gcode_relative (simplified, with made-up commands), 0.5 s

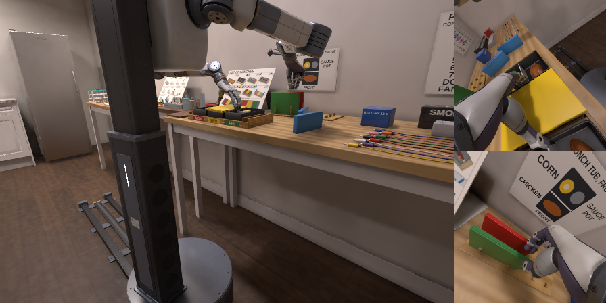R 694 -217 1020, 0 0 -100, 99 -17 0, 22, tips 15 29 125, 23 65 126, 6 65 125, -10 40 66, -21 39 60. L 438 32 930, -9 -2 -100, 20 98 -4, 96, tips 16 23 117, 21 -116 118, 4 -115 120, -13 -115 117, -27 -105 102. Base. Camera -541 -670 1069, 77 56 -30, 58 -82 -4

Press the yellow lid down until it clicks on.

T1 G91 G1 X0.0 Y0.0 Z0.0 A0.0 B0.0 C0.0 S22.0
T2 G91 G1 X-5.4 Y1.2 Z18.1 A1.9 B-2.3 C1.2 S96.0
T2 M100 (thumb) 0.5 -1.0 1.1
T2 M100 (index) 0.1 -0.9 -0.9
T2 M100 (middle) 0.0 -1.2 -0.4
T2 M100 (ring) -0.1 -3.4 -2.4
T2 M100 (little) -0.6 -6.2 -4.9
